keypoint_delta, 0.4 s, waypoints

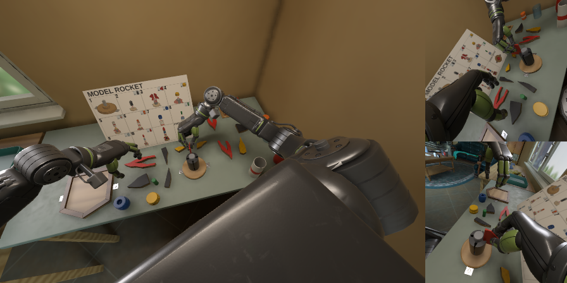R -94 546 341, -1 91 -41, -98 -8 -15, 0, tips 15 40 124, 23 51 126, 6 52 125, -10 43 56, -22 42 51. L -280 483 226, 0 100 0, -41 0 -91, 62, tips 15 -8 125, 24 -85 126, 7 -85 126, -10 -40 66, -22 -39 60. Base. Camera 675, 0 83 55, 100 0 0

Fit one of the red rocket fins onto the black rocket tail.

R501530500503501501495500499t508538478i494479490m498481489r500499500l501500500 L500500500498500496502500504t500500500m500499500r500500500l501500499
